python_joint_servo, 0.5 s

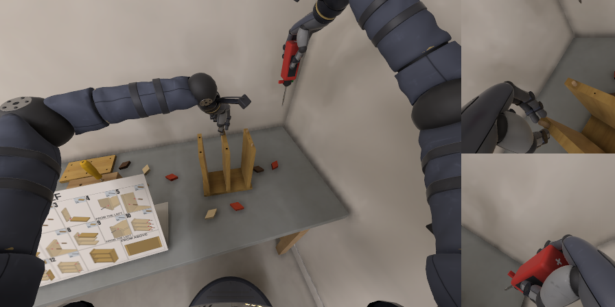R joints 101 28 -66 59 73 -84 15, 702 -198 483, 0 0 -100, 97 25 0, 34, tips 25 29 122, 23 79 125, 4 78 125, -12 65 120, -27 73 109. L joints 95 26 -92 94 63 -69 59, 603 27 292, 0 0 -100, -97 26 0, 15, tips 15 -32 124, 24 -62 125, 6 -62 125, -10 -40 65, -21 -39 59. Torso joints 779. Base. Head 0 47. Camera 130 0 670, 68 0 -73, 0 -100 0
right.servo_j([1.761, 0.486, -1.146, 1.032, 1.270, -1.471, 0.262])
right.gripper.move(0.034)
right.move_thumb(0.025, 0.029, 0.122)
right.move_index(0.023, 0.079, 0.125)
right.move_middle(0.004, 0.078, 0.125)
right.move_ring(-0.012, 0.065, 0.120)
right.move_little(-0.027, 0.073, 0.109)
left.servo_j([1.661, 0.447, -1.604, 1.648, 1.108, -1.211, 1.038])
left.gripper.move(0.015)
left.move_thumb(0.015, -0.032, 0.124)
left.move_index(0.024, -0.062, 0.125)
left.move_middle(0.006, -0.062, 0.125)
left.move_ring(-0.010, -0.040, 0.065)
left.move_little(-0.021, -0.039, 0.059)
torso.move(0.779)
base.move(0.000, 0.000, 0.000)
head.move(0.000, 0.821)

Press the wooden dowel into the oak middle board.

right.servo_j([1.764, 0.484, -1.145, 1.028, 1.271, -1.473, 0.260])
right.gripper.move(0.019)
right.move_thumb(0.026, 0.075, 0.094)
right.move_index(0.020, 0.042, 0.114)
right.move_middle(0.005, 0.066, 0.122)
left.servo_j([1.699, 0.393, -1.601, 1.522, 1.233, -1.240, 0.937])
left.gripper.move(0.016)
left.move_thumb(0.015, -0.031, 0.124)
left.move_ring(-0.010, -0.041, 0.065)
torso.move(0.778)
